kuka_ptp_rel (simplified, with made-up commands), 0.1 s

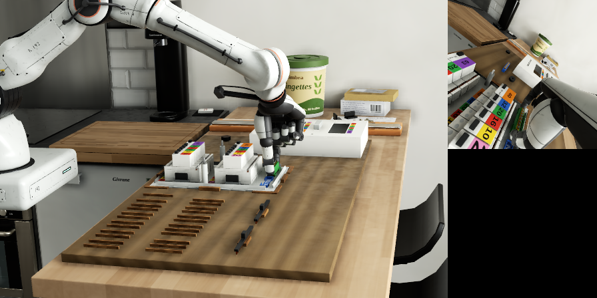R joints -1 47 70 21 80 -130, 715 156 49, 2 4 -100, 1 100 4, 38, tips 21 25 176, 22 107 178, 9 64 89, -14 61 79, -31 59 72. Torso joints 582. Base. Camera 1034 -1577 544, -24 94 -25, 97 24 -4

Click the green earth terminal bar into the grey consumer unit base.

PTP_REL {A1 -0.01, A2 0.69, A3 -0.69, A4 -0.32, A5 0.33, A6 0.23}
GRIP(23.1)
SET_thumb({thumb_x 0.5, thumb_y 2.0, thumb_z -0.5})
SET_index({index_x 0.4, index_y -2.1, index_z -0.5})
